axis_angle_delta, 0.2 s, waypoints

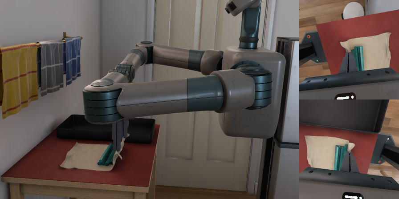R 508 -91 74, -1 0 -100, -100 0 1, 2. L 507 54 73, 0 0 -100, 100 1 0, 2. Base. Camera 272 1220 539, 10 -97 -23, -99 -11 3

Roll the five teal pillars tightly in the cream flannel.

right position: 2.3 0.0 0.6; rotation: -0.34 -0.89 -0.31 0.5; gripper: 0.4
left position: 2.4 0.0 0.7; rotation: -0.70 -0.55 0.45 0.4; gripper: 0.2
base: 0.0 0.0 0.0
